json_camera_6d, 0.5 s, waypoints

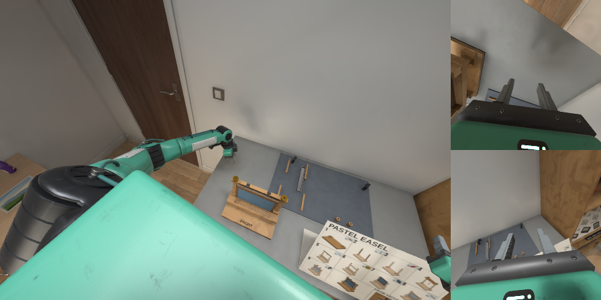R 593 260 422, 65 -26 71, 72 53 -45, 50. L 48 52 978, 28 65 71, 13 -76 64, 50. Base. Head 32 50. Camera 935, 0 -64 -77
{"right": {"position": [0.593, 0.260, 0.422], "rotation": [0.262, -0.803, -0.535, 0.716, 0.534, -0.450], "gripper": 0.050}, "left": {"position": [0.048, 0.052, 0.978], "rotation": [-0.951, 0.085, 0.296, 0.132, -0.757, 0.640], "gripper": 0.050}, "base": [0.000, 0.000, 0.000], "head": [0.562, 0.872]}

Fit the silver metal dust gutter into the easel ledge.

{"right": {"position": [0.596, 0.260, 0.423], "rotation": [0.265, -0.803, -0.535, 0.716, 0.535, -0.449], "gripper": 0.050}, "left": {"position": [0.050, 0.052, 0.979], "rotation": [-0.953, 0.081, 0.292, 0.132, -0.756, 0.641], "gripper": 0.050}, "base": [0.107, -0.051, -0.266], "head": [0.561, 0.872]}
